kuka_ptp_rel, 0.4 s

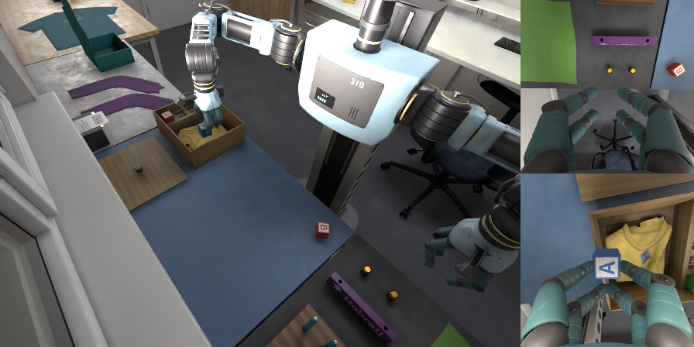R joints 100 81 -92 131 -84 95 -25, 357 -289 144, 0 0 -100, -26 -97 0, 28, tips 19 -22 130, 19 22 131, -19 4 131, -19 -7 131. L joints 103 93 -80 119 -79 110 -69, 348 406 222, 1 0 -100, -11 -99 0, 26, tips 19 21 131, 19 -21 131, -19 -21 131, -19 21 131. Torso joints 596. Base. Camera 741 259 716, -48 -41 -78, -69 73 4

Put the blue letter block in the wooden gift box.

R: PTP_REL {A1 -1.51, A2 8.83, A3 1.05, A4 -3.66, A5 -2.19, A6 0.78, A7 2.64}
R: GRIP(13.4)
L: PTP_REL {A1 -0.01, A2 -0.04, A3 -0.02, A4 -0.05, A5 -0.02, A6 -0.01, A7 -0.01}
